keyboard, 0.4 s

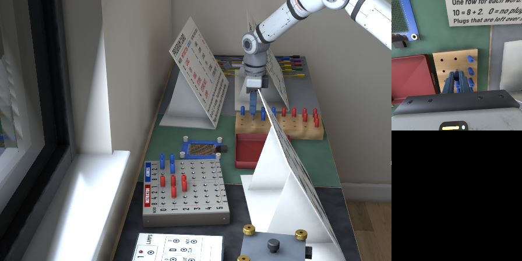R 182 804 1860, -1 100 1, 10 0 100, 12. Base. Camera 880, 0 43 90, 100 0 0

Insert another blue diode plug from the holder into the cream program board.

> a18 r57 s32 q1 x12
